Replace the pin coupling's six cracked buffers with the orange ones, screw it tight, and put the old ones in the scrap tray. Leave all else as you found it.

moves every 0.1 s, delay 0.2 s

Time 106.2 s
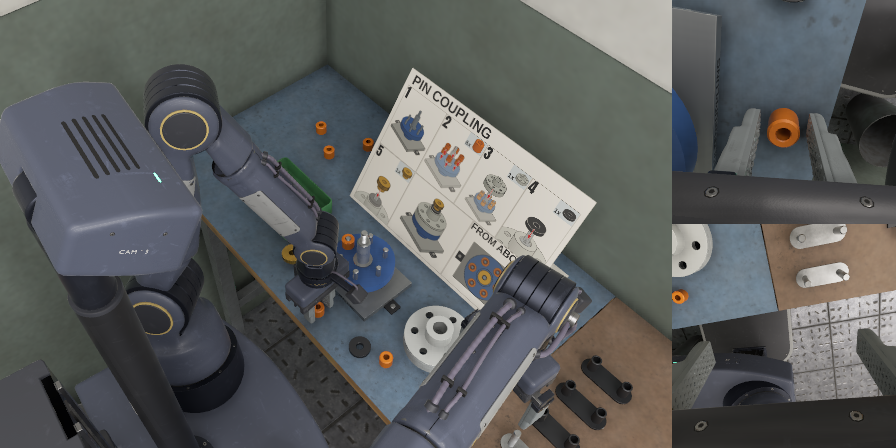C553 R550718347500600500557500418110e501658286 L490782411500600500429500430035e448657414

hold
hold
hold
hold
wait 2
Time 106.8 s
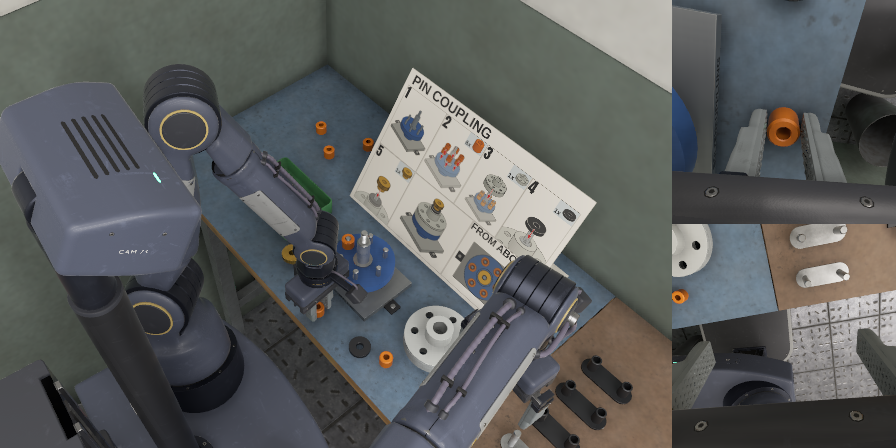C553 R550718347500600500557500418110e501658286 L490782411500600500429500430023e448657414

hold
L499489499e489497497
L500477500
L504463501500501500500
L509456504500503500500
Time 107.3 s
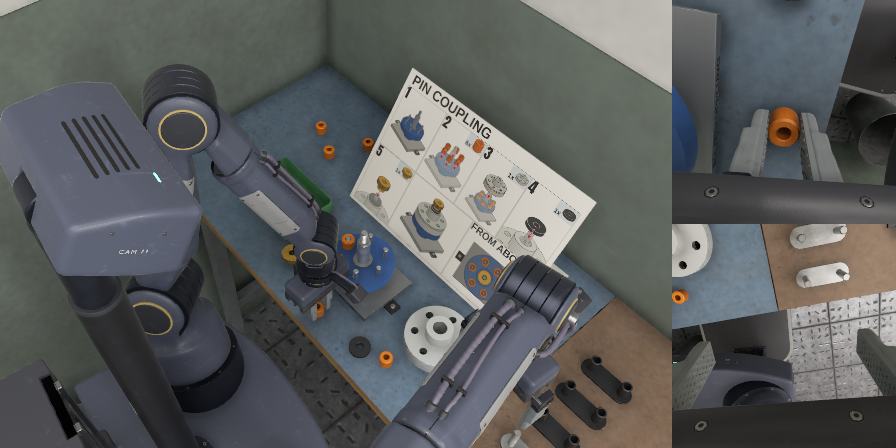C553 R550718347500600500557500418110e501658286 L490780411500600500429500430023e446656414

L518457507500503500500
L527463511500503500500
L537475515500503500500
L542488518500503500500
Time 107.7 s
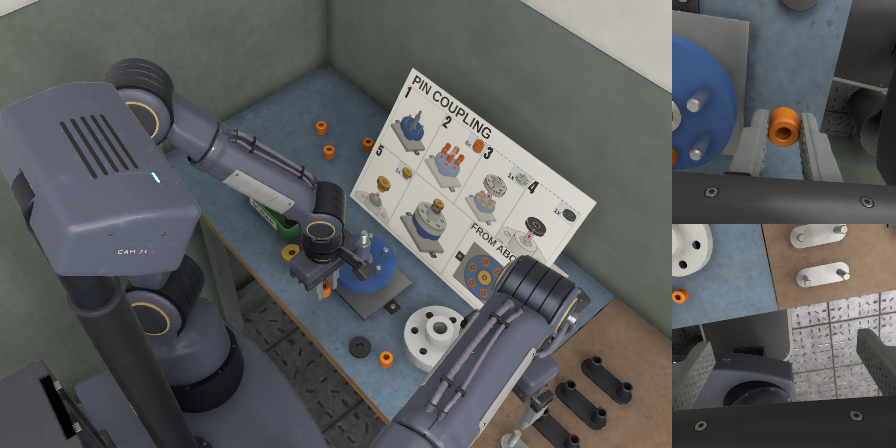C553 R550718347500600500557500418110e501658286 L494763413500600500427500432023e434655415

L539496517500502500500
L530501513500502499500
L520505509
L511507505
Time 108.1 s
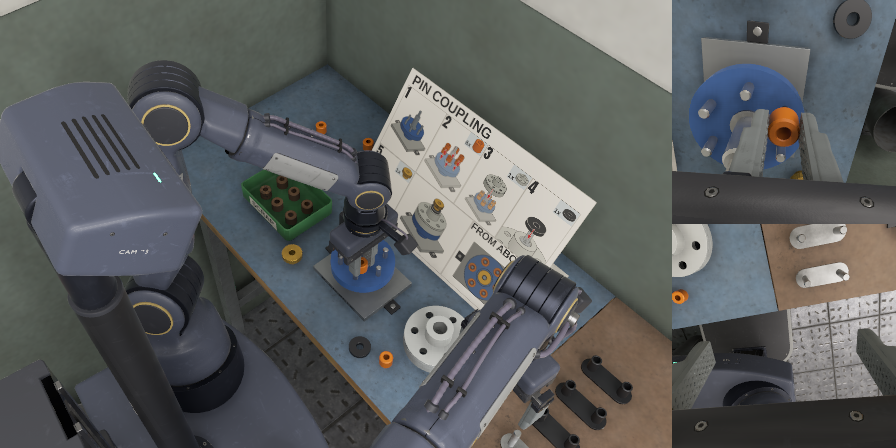C553 R550718347500600500557500418110e501658286 L512756421499600500424499435023e447657415

L505504502
hold
hold
hold
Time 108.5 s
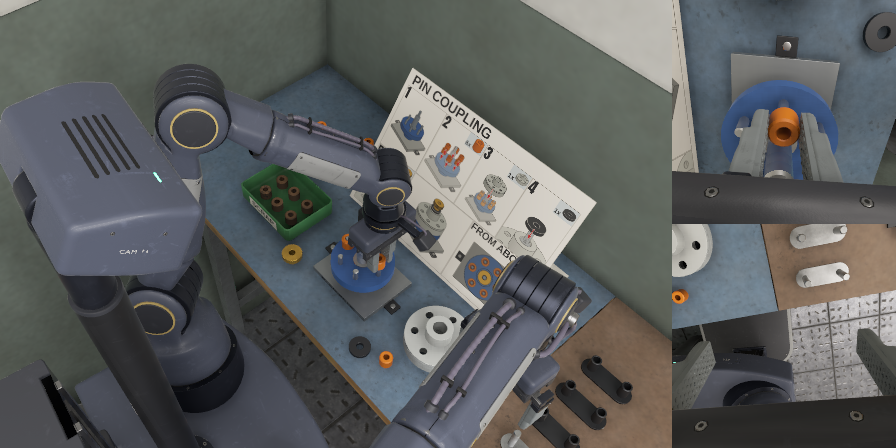C553 R550718347500600500557500418110e501658286 L517759422500600500423500436023e451658416

L499501500
L499502499
L498503499
L498504499
L499505500
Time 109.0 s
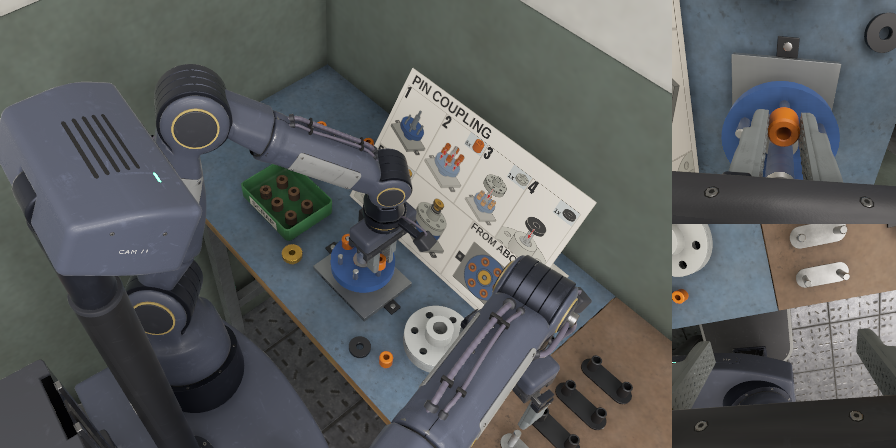C553 R550718347500600500557500418110e501658286 L517759422500600500423500436023e451658416

L500505500
L499504500
L499505500
L499505500e505501497
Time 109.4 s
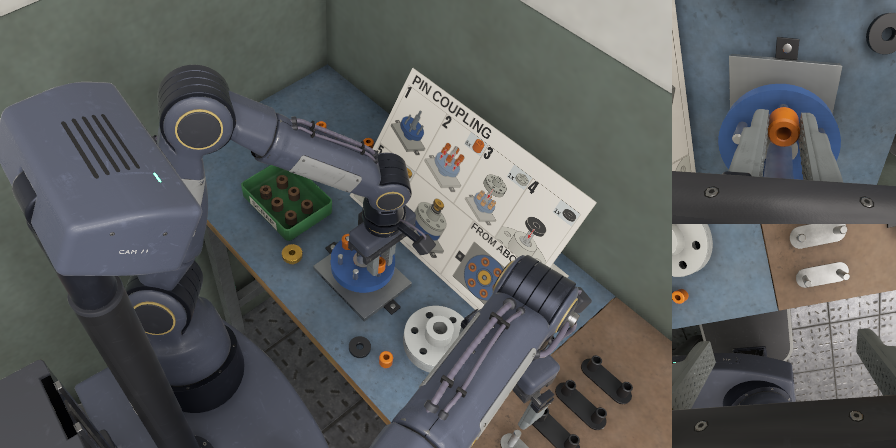C553 R550718347500600500557500418110e501658286 L517762422500600500423500436023e453659416

L499505500
L499505499
L499505500
L499505500
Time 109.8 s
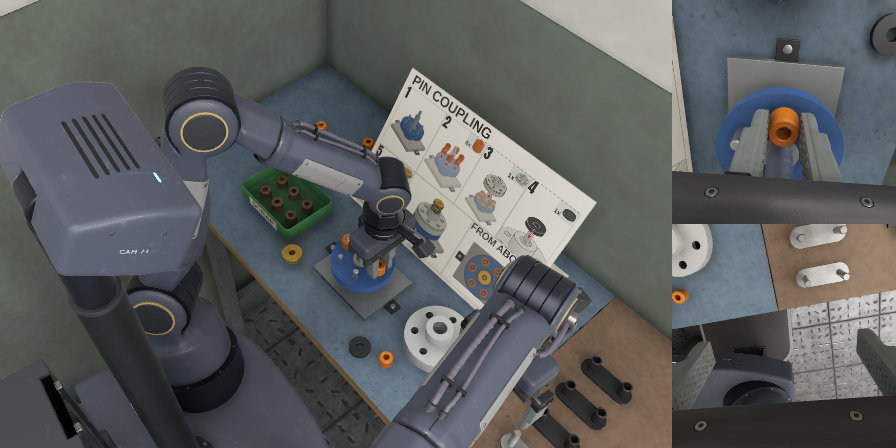C553 R550718347500600500557500418110e501658286 L517764422500600500423500436023e454659415

L499505500
L499503499
hold
hold
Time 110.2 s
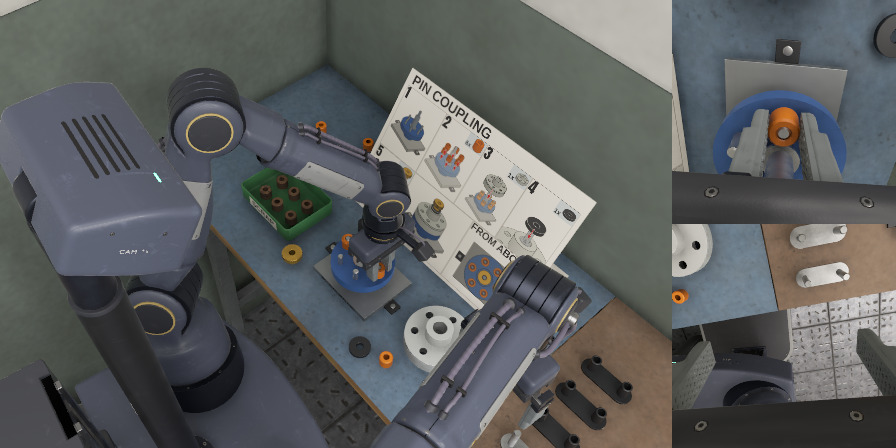C553 R550718347500600500557500418110e501658286 L517766422500600500423500436023e455659415

L499500500500500500512
hold
hold
hold
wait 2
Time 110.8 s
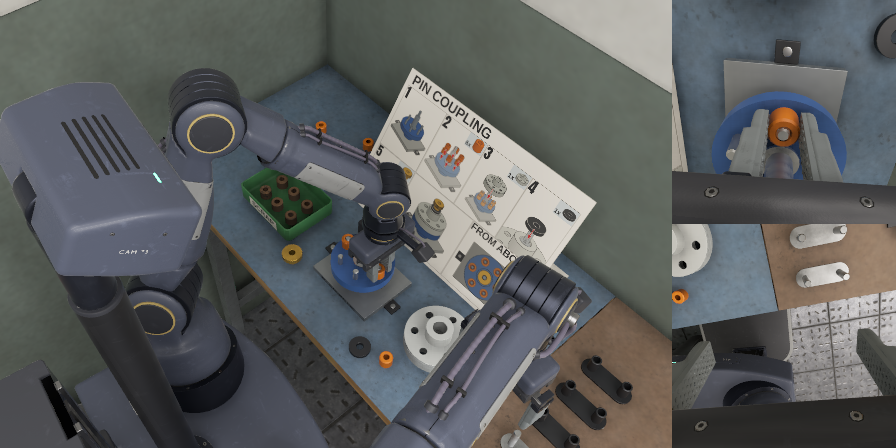C553 R550718347500600500557500418110e501658286 L517766422500600500423500436032e456659415

hold
hold
L499489500
L499478499
L499472494500498500500
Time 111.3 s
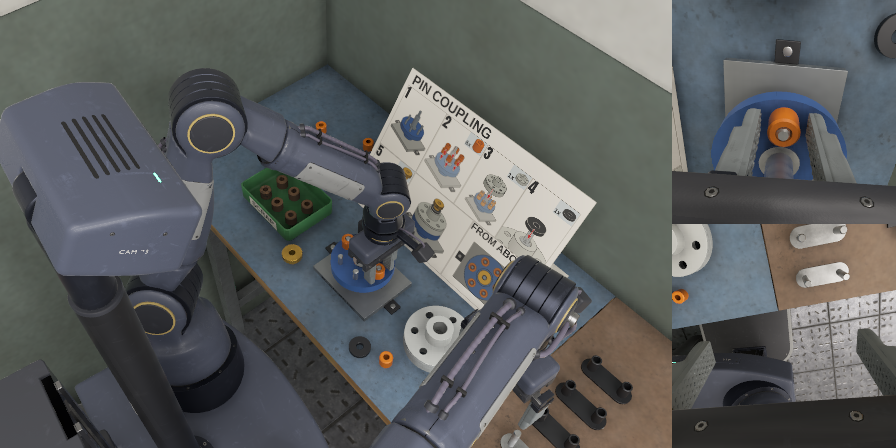C553 R550718347500600500557500418110e501658286 L517766422500600500423500436035e456659415

L500474487500495500500
L502486475500490500500
L503501464500486500500
L503512459500483500500
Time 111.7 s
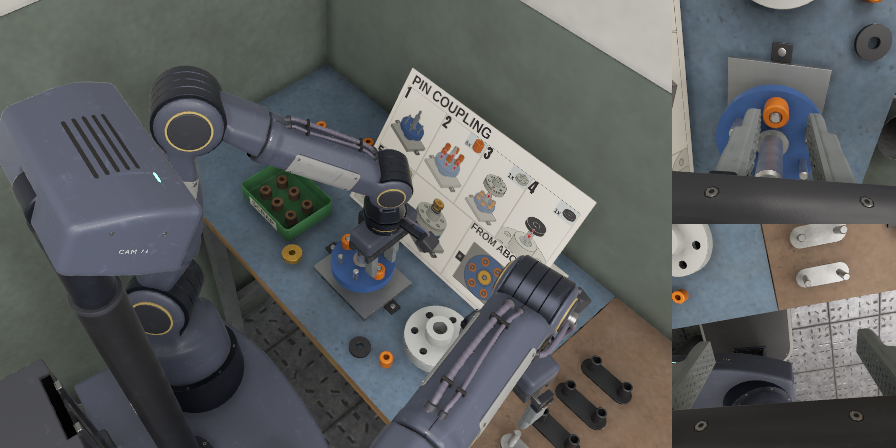C553 R550718347500600500557500418110e501658286 L517755417500600500429500430035e450657413

L503518458500483500500
L502521459500483500500
L502521460500483500500
L502520466499485500500e518504475
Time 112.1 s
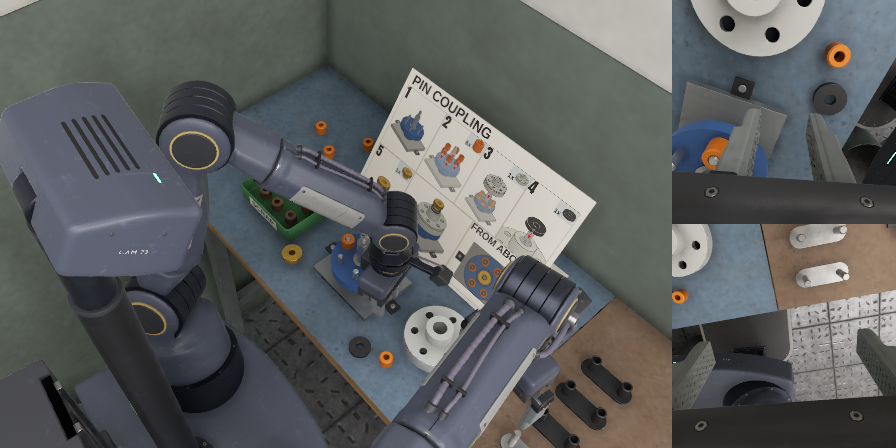C553 R550718347500600500557500418110e501658286 L519763399500600501449500414035e456657404

L501519472499488500500e516505477
L500516482500492500500e512505486
L500512490e509504493
L500506496
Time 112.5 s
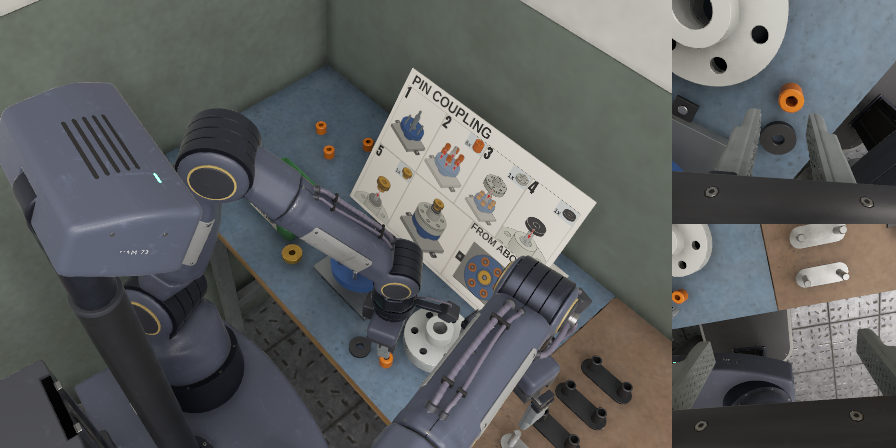C553 R550718347500600500557500418110e501657286 L520770387499600500464500407035e461659396

L499502499
hold
hold
hold
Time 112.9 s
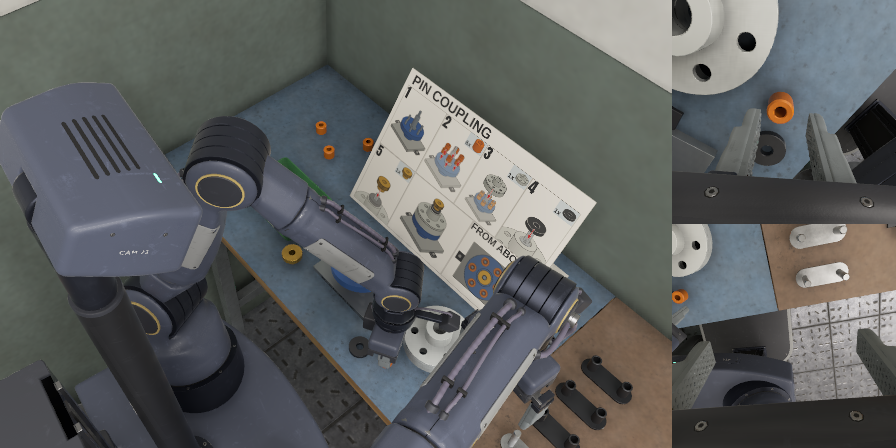C553 R550718347500600500557500418110e501658286 L520773386499600500465500406035e464660394

hold
L499510501
L499521501
L500522501
L499517501
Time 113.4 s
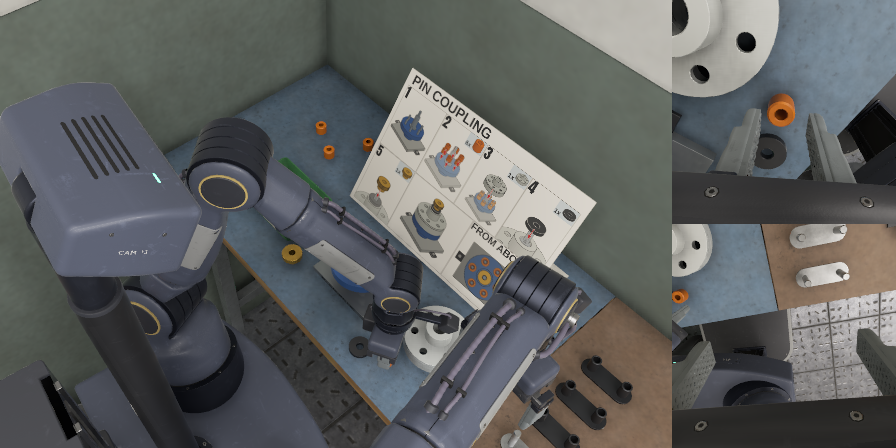C553 R550718347500600500557500418110e501658286 L520776386499600500465500406035e465661394

L498510501499500499500
hold
hold
L499499500500500500475
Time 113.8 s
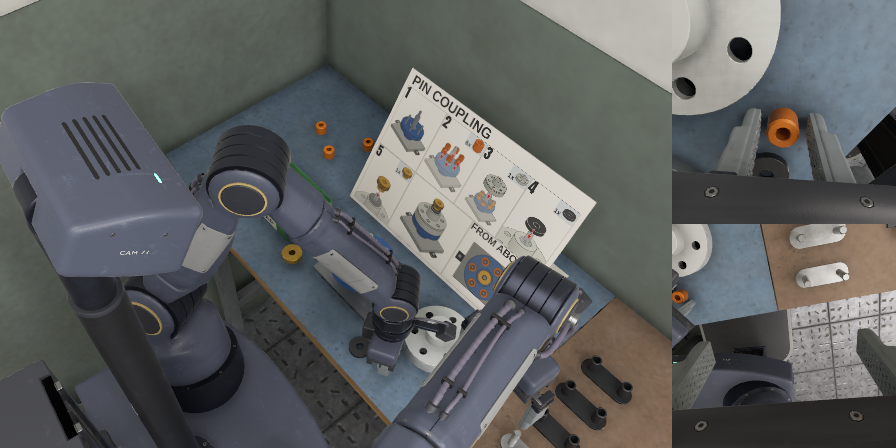C553 R550718347500600500557500418110e501658286 L520782386500600500465500406035e470663394

hold
hold
hold
hold
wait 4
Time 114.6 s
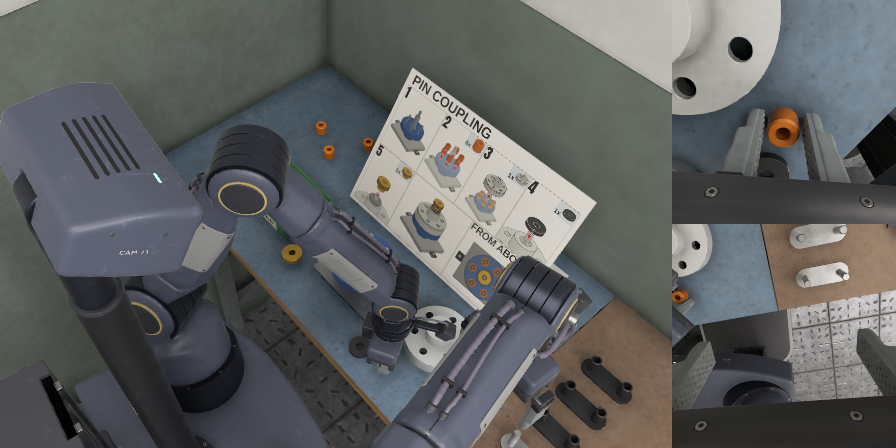C553 R550718347500600500557500418110e501658286 L520782386500600499465499406023e470663394

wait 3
L499488502501499500500
L499477506501498500500
L500469519500493499500
L499468532500488500500
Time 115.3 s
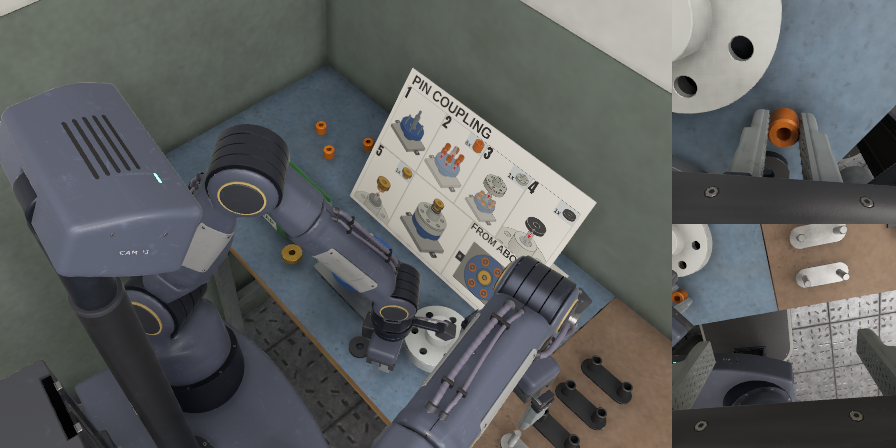C553 R550718347500600500557500418110e501658286 L520780387500600500466500406022e469663394

L499469541500486500500
L499472546500485500500
L499474547500484500500
L499475547500484500500
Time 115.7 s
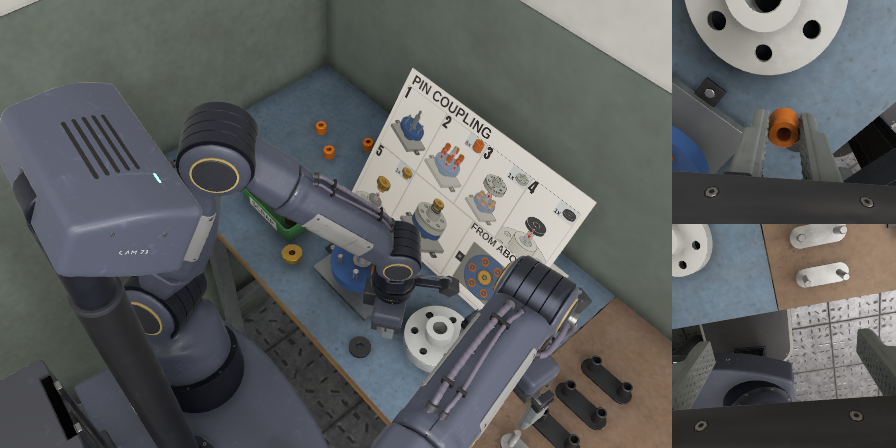C553 R550718347500600500557500418110e501658286 L520767399500600500480500402022e460658400

L499476548501485500500
L499481547501485500500
L499492539500488500500e504502506
L499503530500491500500e509504504
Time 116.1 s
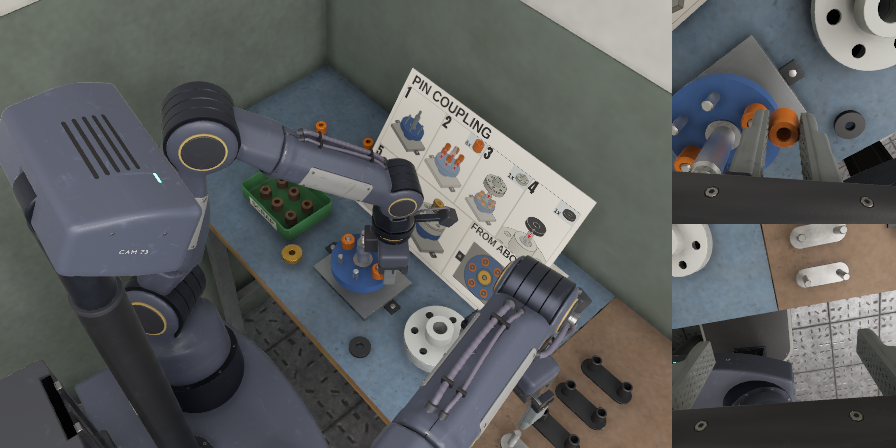C553 R550718347500600500557500418110e501658286 L520757419500600500503500400022e454657407

L499510517
L499512507501498500500
L499508501
hold
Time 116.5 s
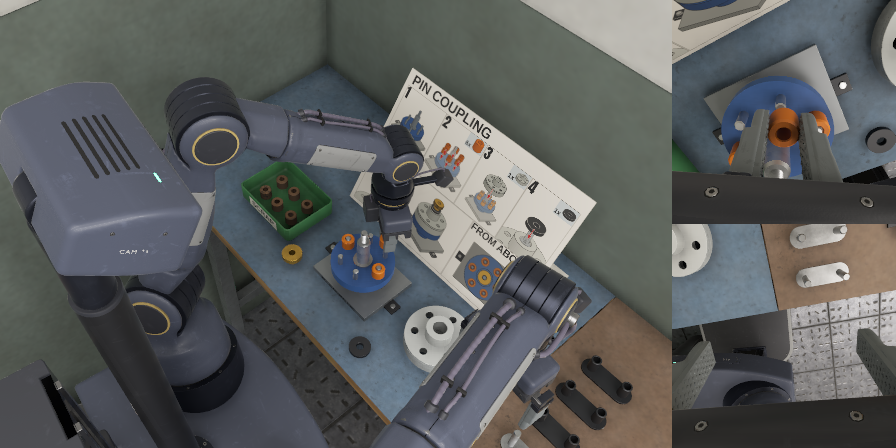C553 R550718347500600500557500418110e501658286 L521757432500600500517500401022e457659410

hold
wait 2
L500501499
L501503500
L500505500
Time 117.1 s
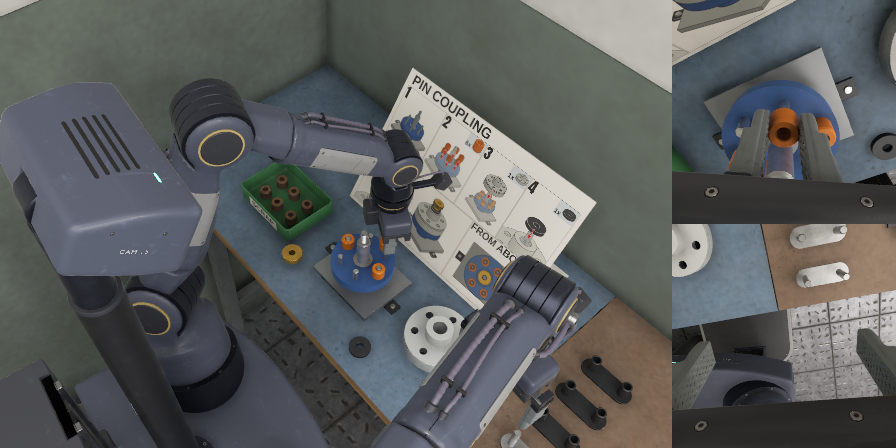C553 R550718347500600500557500418110e501658286 L521759433500600500517501402022e458659410

L499505500
L499504499
L499504500
L499505500
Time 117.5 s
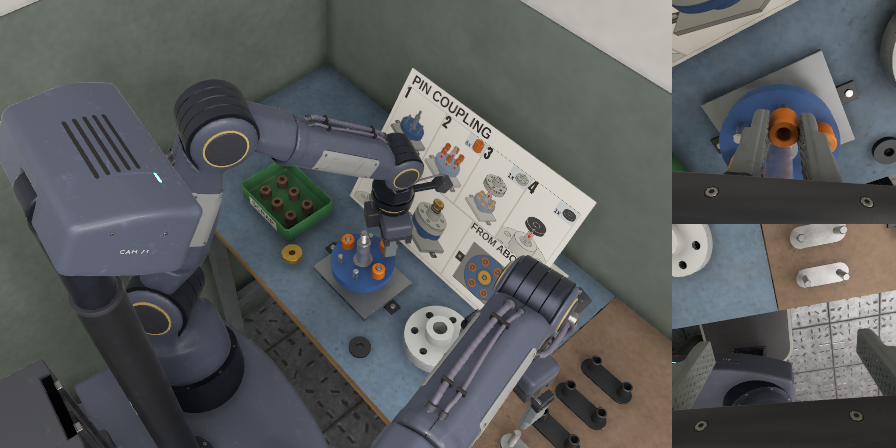C553 R550718347500600500557500418110e501658286 L521761433500600500517501402022e459660410

L499506500
L499505500
L499505500
L499505500
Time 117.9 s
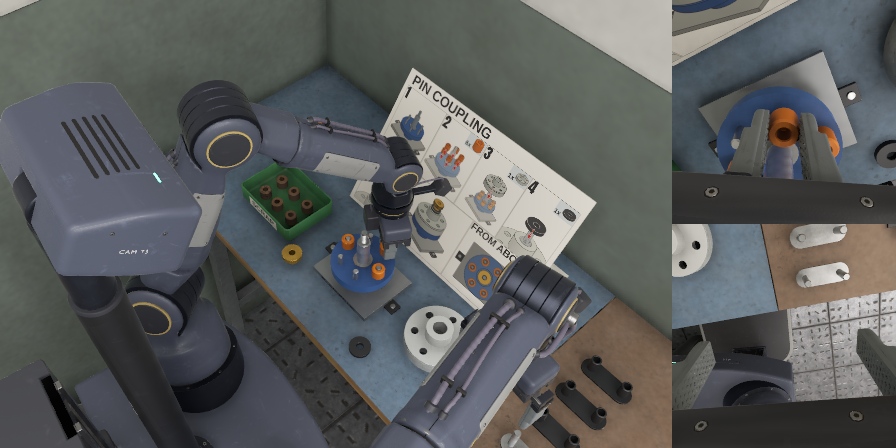C553 R550718347500600500557500418110e501658286 L521763433500600500517500402022e461660410

L499505500
L499504499
L499503499
hold
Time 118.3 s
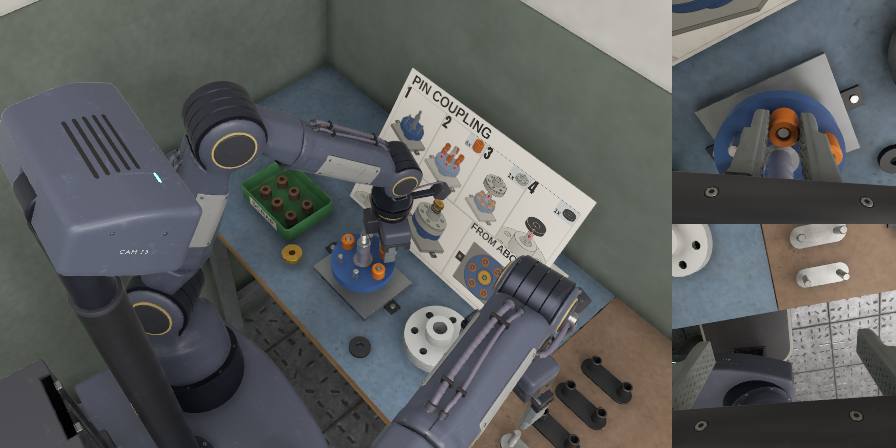C553 R550718347500600500557500418110e501658286 L521765433500600500517500402022e462661410

L499500500499500500500
hold
hold
L499500500500500500512
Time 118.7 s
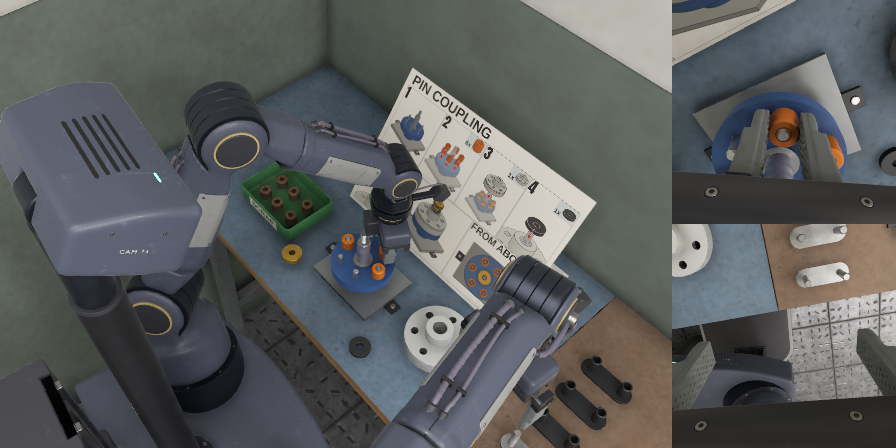C553 R550718347500600500557500418110e501658286 L521766433500600500517500402022e462661410

hold
hold
hold
L499499499
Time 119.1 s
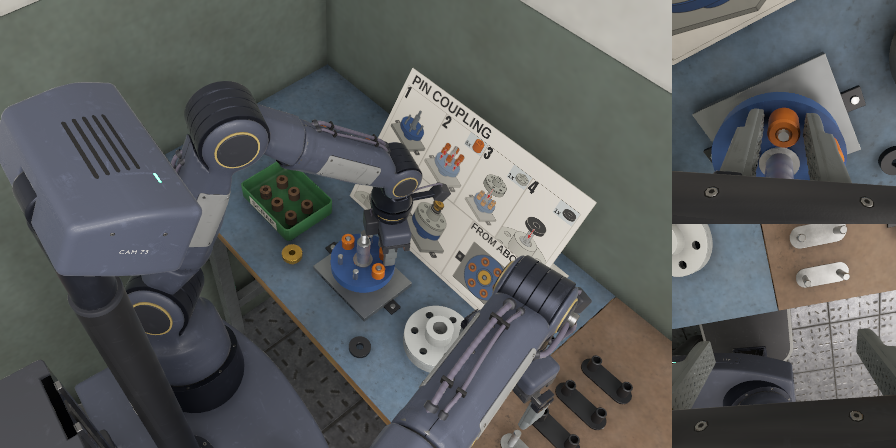C553 R550718347500600500557500418110e501658286 L521767433500600500517500401035e462661411

hold
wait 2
L499488500
L499476502
L496471509
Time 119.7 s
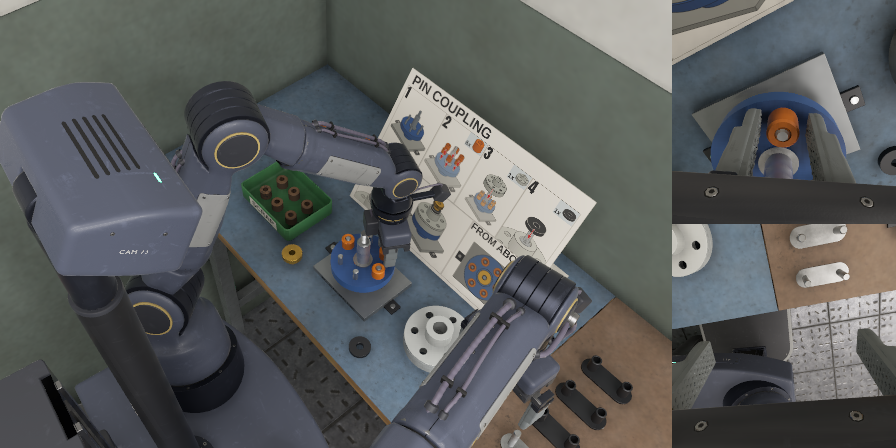C553 R550718347500600500557500418110e501658286 L521765432500600500517500402034e461661410

L492474518
L487485533
L483497543
L481506548
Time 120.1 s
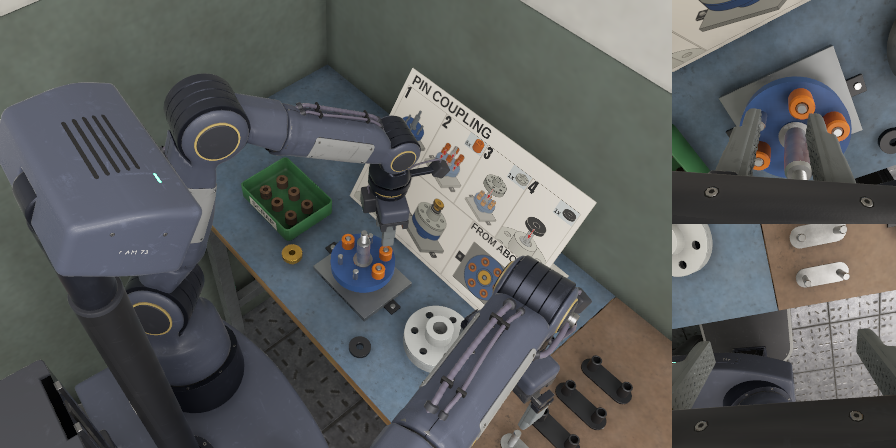C553 R550718347500600500557500418110e501658286 L519755438500600500517500402034e456659412

L481511549
L481513549501500499500
L481514549
L481513549e509511520
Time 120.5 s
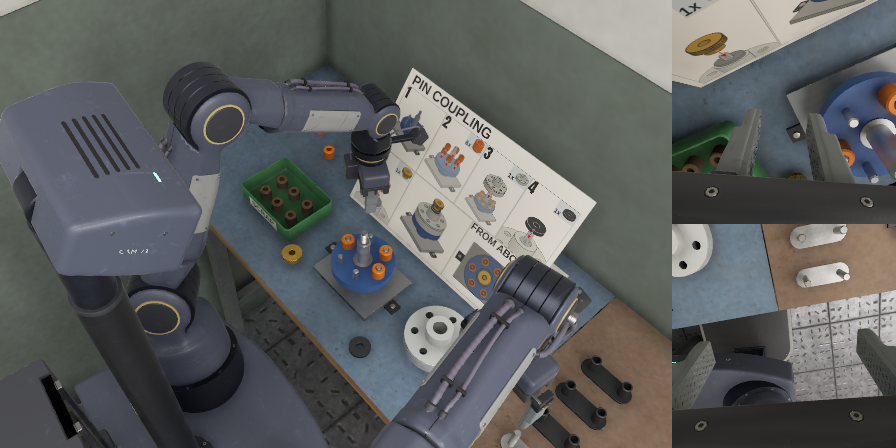C553 R550718347500600500557500418110e501658286 L512758459500600499517499402034e455661420

L481514549
L481513547
L481513547
L481513548
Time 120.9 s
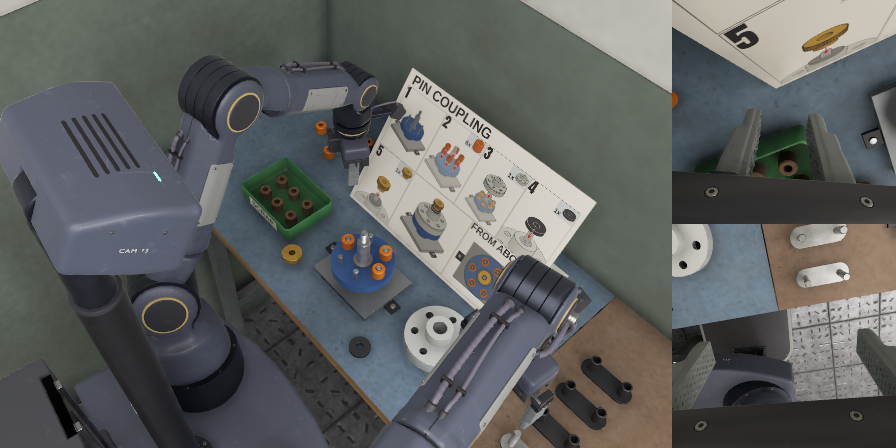C553 R550718347500600500557500418110e501657286 L504764480500600500517500402034e458665429

L482512547
L484511541
L487508532
L491505522
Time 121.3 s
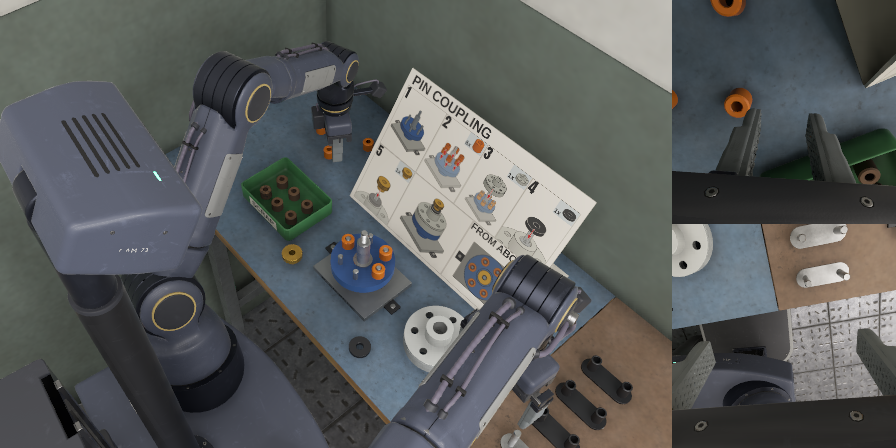C553 R550718347500600500557500418110e501658286 L496770501500600500517500401034e460673441

L494503514
L497502506
hold
hold
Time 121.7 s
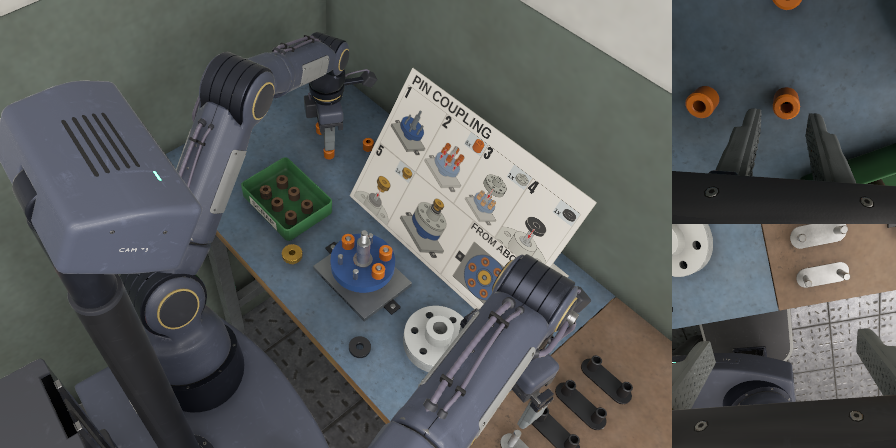C553 R550718347500600500557500418110e501658286 L493773510500600500517500402034e460679448

hold
hold
hold
L500498499
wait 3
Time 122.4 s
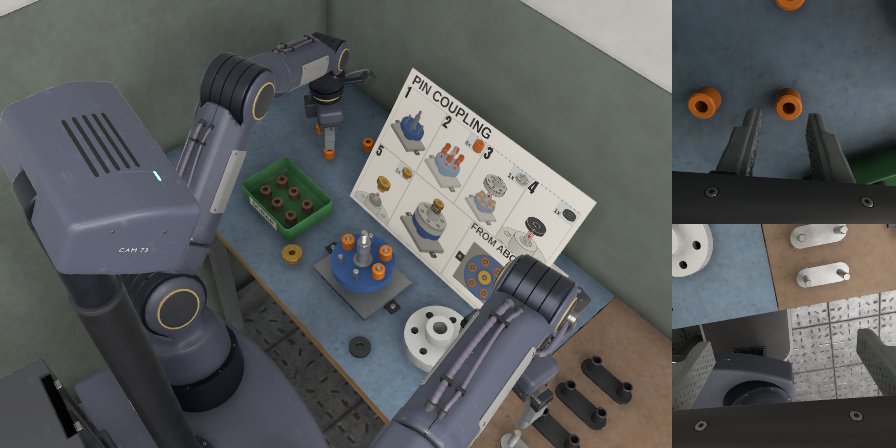C553 R550718347500600500557500418110e501658286 L493772510500600500517500402034e460679447

L500507498
L500514496
L500517496
L500516498
L499513499
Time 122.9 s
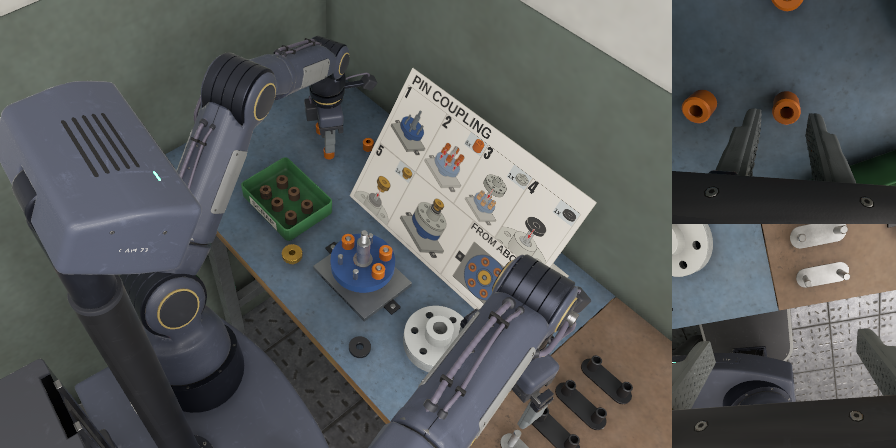C553 R550718347500600500557500418110e501658286 L493776509500600500517500402034e461680448

L499510499
L499505499
hold
hold
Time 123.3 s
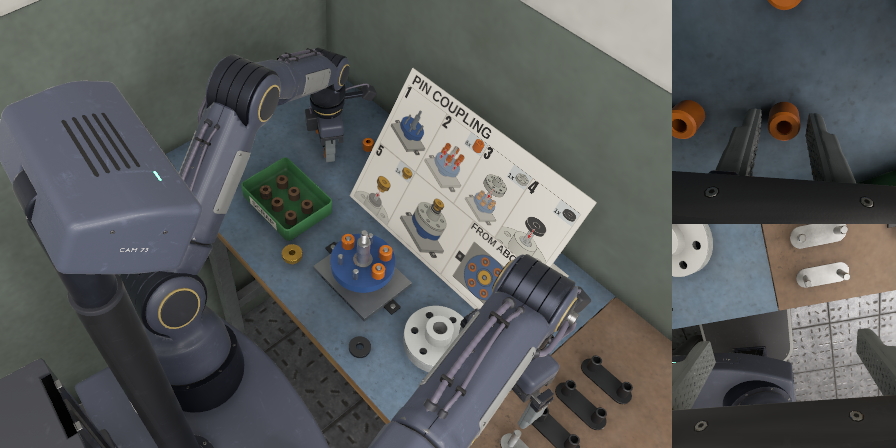C553 R550718347500600500557500418110e501658286 L493781509500600500517500402034e462682449

L500499499500500500476
hold
hold
hold
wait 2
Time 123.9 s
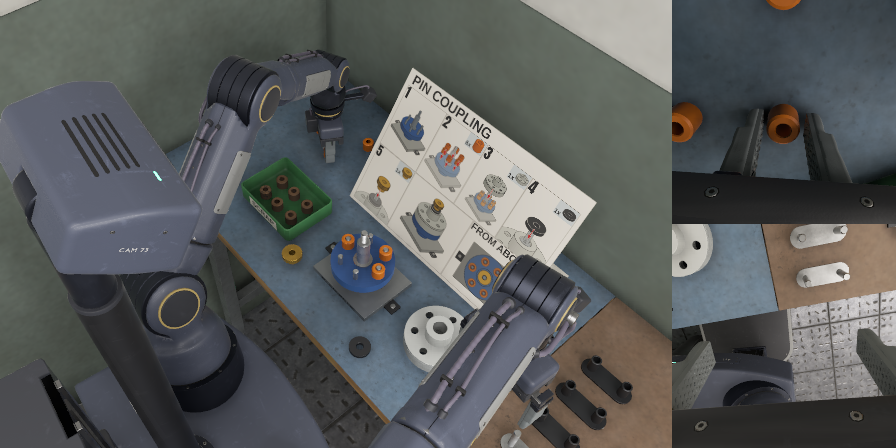C553 R550718347500600500557500418110e501658286 L493782509500600500517500402023e462682450

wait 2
L500488496
L500477489
L501473473e495477477
L502476458
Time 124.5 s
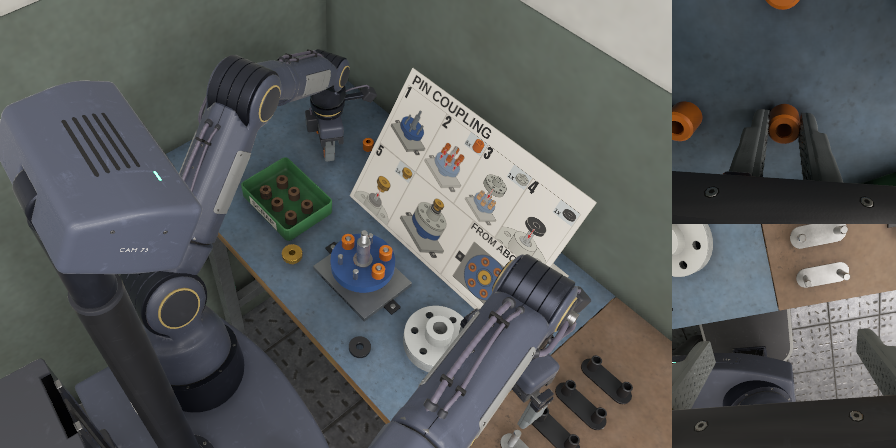C553 R550718347500600500557500418110e501658286 L493780509500600500517500402022e462681449

L504479449
L504482445
L504484446
L504485446
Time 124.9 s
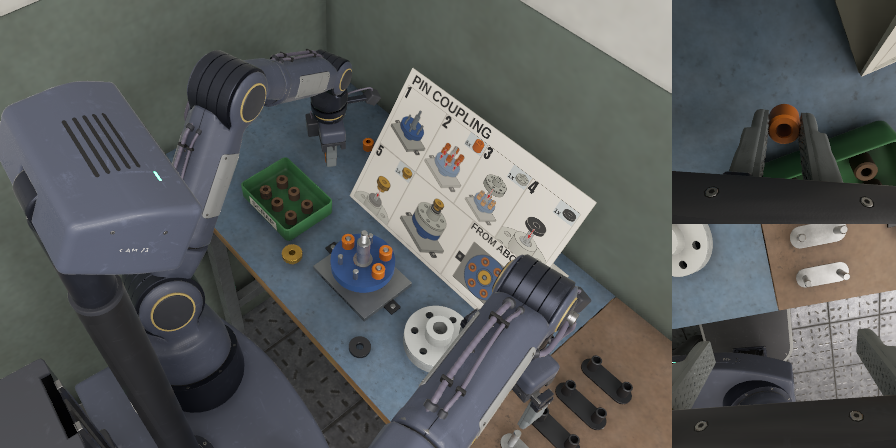C553 R550718347500600500557500418110e501658286 L495769490501600501517500402022e456667434

L504485445
L504485445
L504484445
L503485446
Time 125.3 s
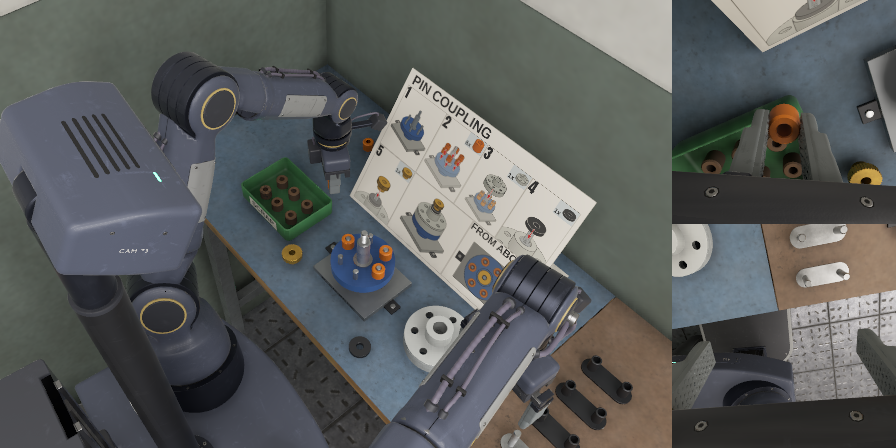C553 R550718347500600500557500418110e501658286 L496764469501600501517500402022e449661425

L504485446
L504487447
L503493453
L502500463
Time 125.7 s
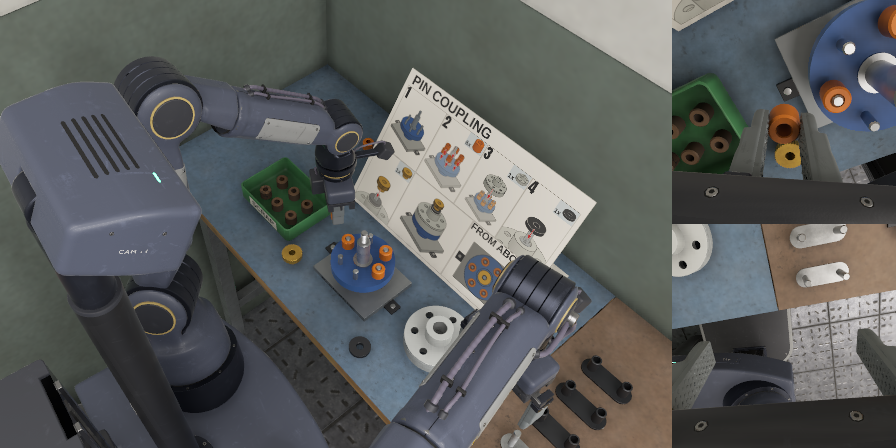C553 R550718347500600500557500418110e501658286 L498757446500600500517500402022e439656416

L501506477
L500510489
L500508496
hold
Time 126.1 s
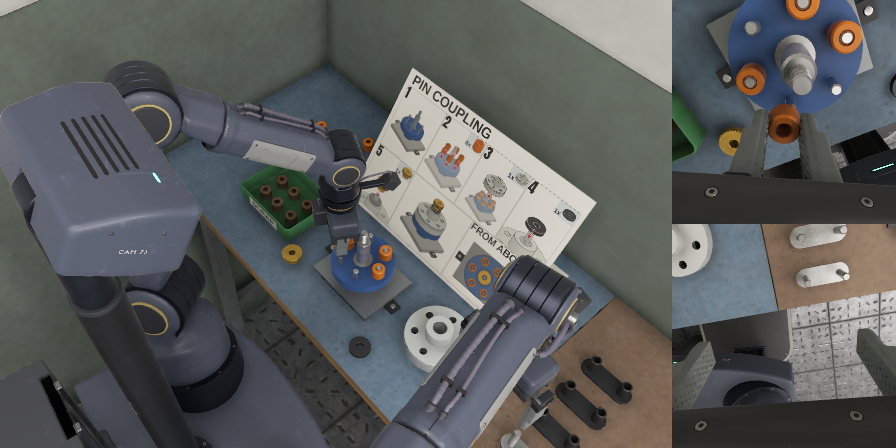C553 R550718347500600500557500418110e501658286 L499757430500600500517500402022e436655413

hold
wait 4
L498500500
hold
hold
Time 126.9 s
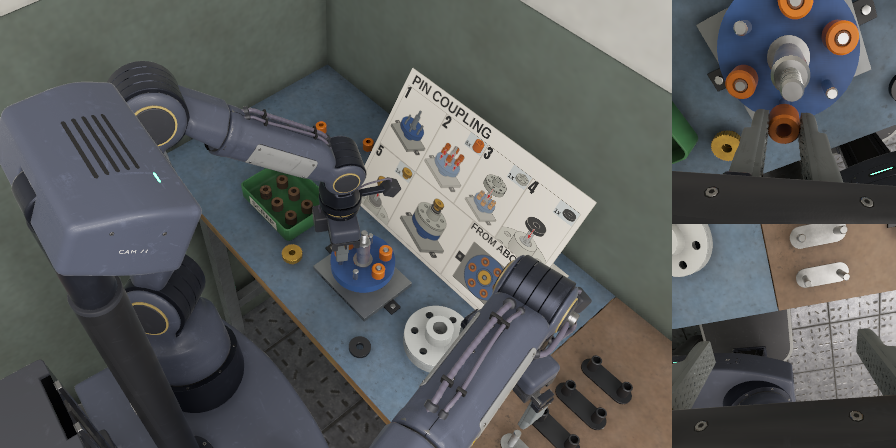C553 R550718347500600500557500418110e501658286 L499759429500600500517500402022e437655413

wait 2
L499500499
L499502499
L499504499e506500496
L499505500
L499505500
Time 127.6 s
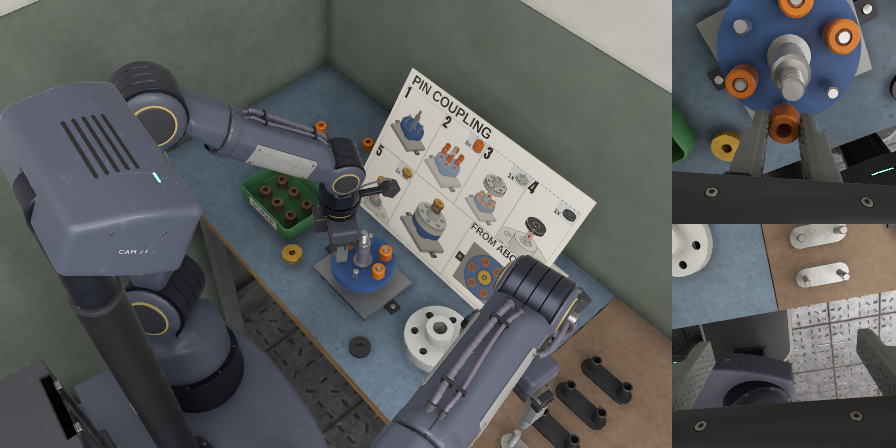C553 R550718347500600500557500418110e501658286 L499760429500600500517500402022e438655413

L499505500
L499505499
L499504499
L499504499
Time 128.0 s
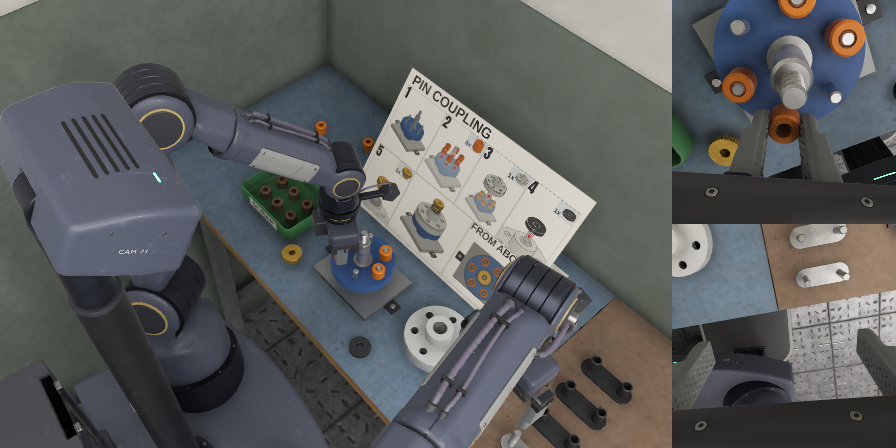C553 R550718347500600500557500418110e501658286 L499762429500600500517500402022e440655412

L499505500
L498505500
L499505500
L499505500
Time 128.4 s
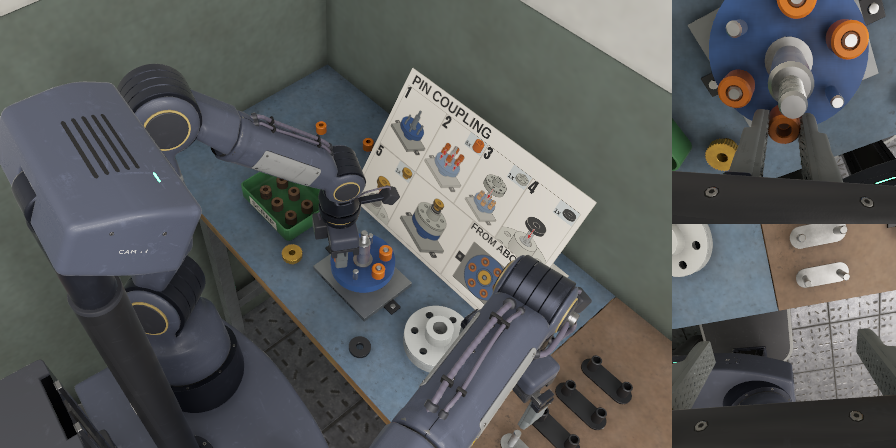C553 R550718347500600500557500418110e501658286 L499764429500600500517500402022e442655412

L499504500
hold
hold
L499499499500500500512
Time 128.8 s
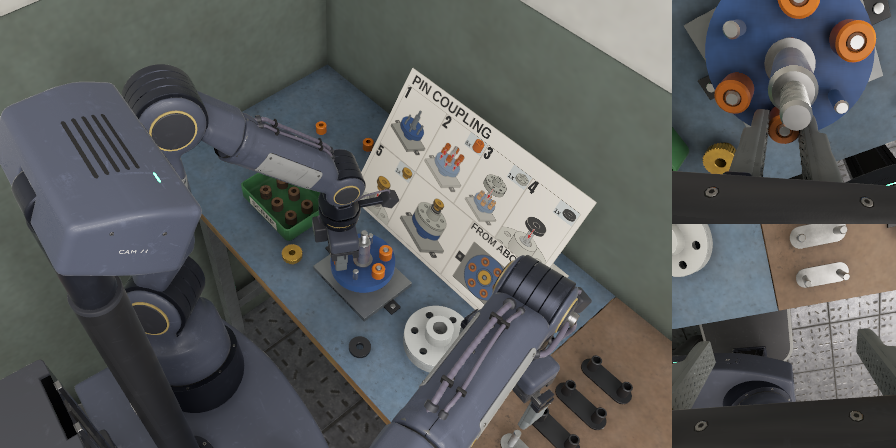C553 R550718347500600500557500418110e501658286 L499767429500600500517500402022e443655412

hold
hold
hold
hold
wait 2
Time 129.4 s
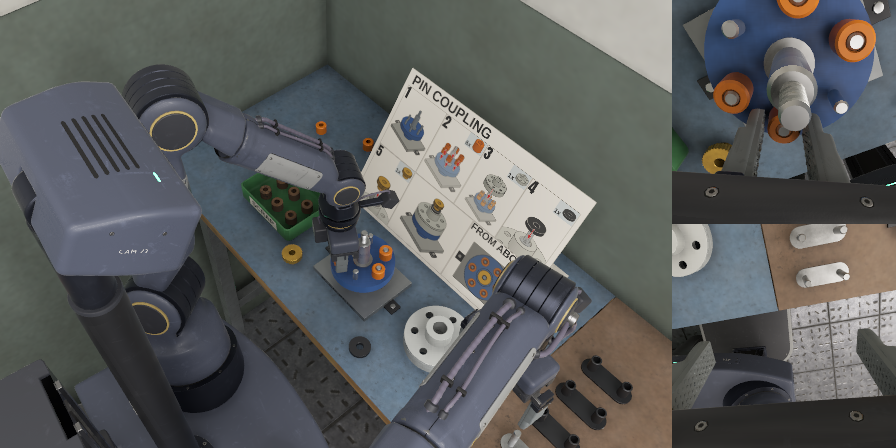C553 R550718347500600500557500418110e501658286 L499767429500600500517500402034e443655412

hold
L499488500
L499476501
L498470507500501500500
L498470517500503500500
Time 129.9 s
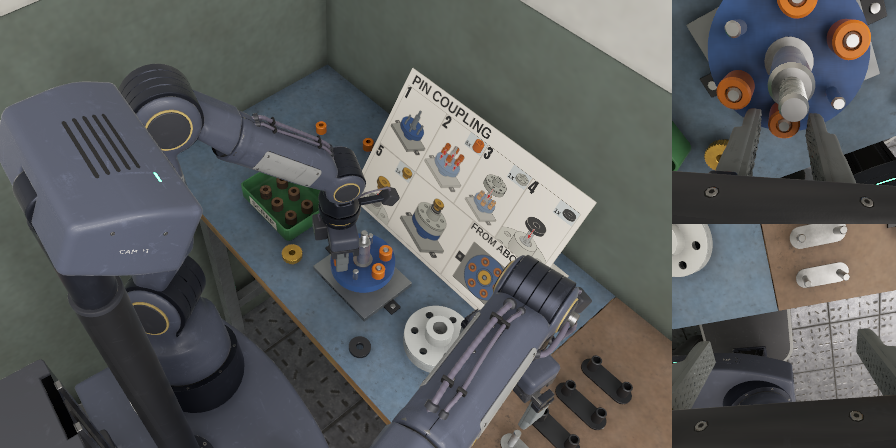C553 R550718347500600500557500418110e501658286 L499763429500600500517500402034e442655412

L498480532500507500500
L497491544500511501500
L497501551500513501500
L497506553501514500500
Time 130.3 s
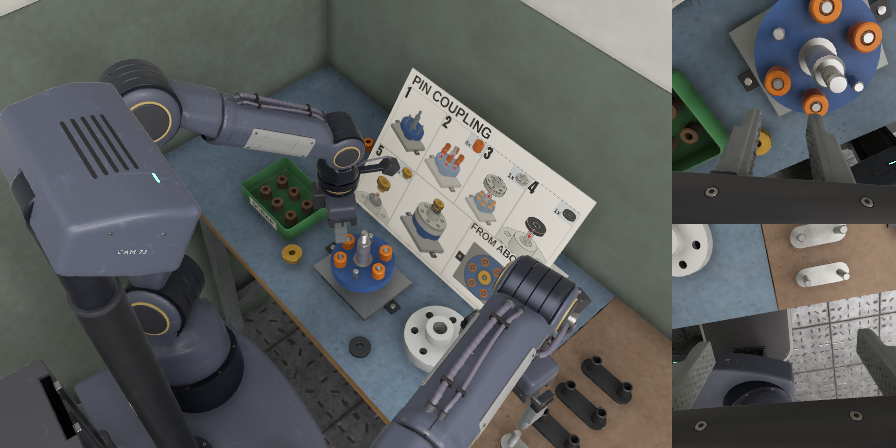C553 R550718347500600500557500418110e501658286 L499753442500600500507500400034e436655416

L498509553501514500500
L501509551500514500500
L504509552500514500500
L507509552501514499500
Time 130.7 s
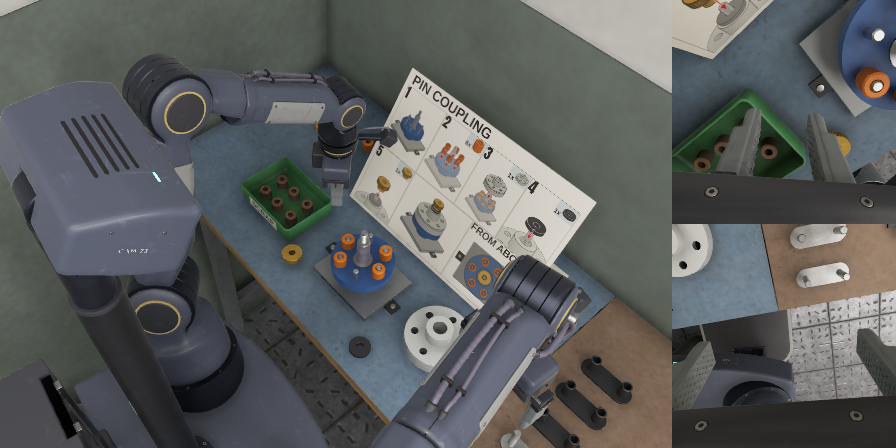C553 R550718347500600500557500418110e501658286 L499756464499600500487500401034e445659423

L510509551501514499500
L512509550501514500500
L515509549500514500500e527528527
L517509548500514499500
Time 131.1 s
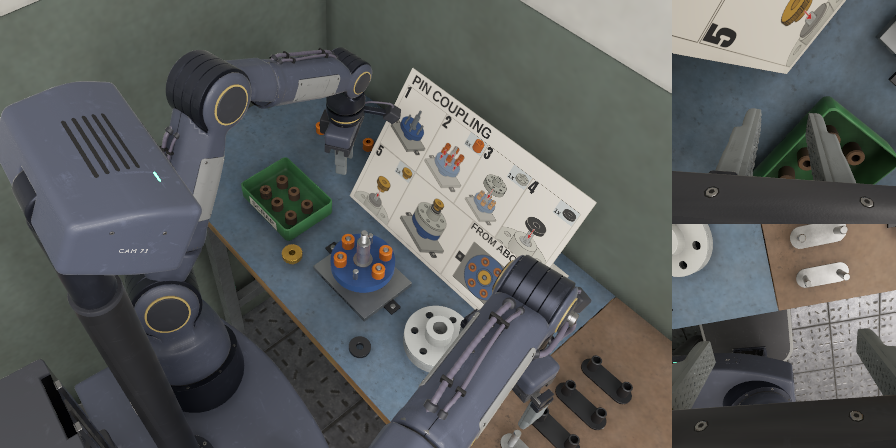C553 R550718347500600500557500418110e501658286 L502760484499600500469500405034e454665431

L518509547501514499500
L518510546501513500500
L516514538501510500500
L512517528501506499500
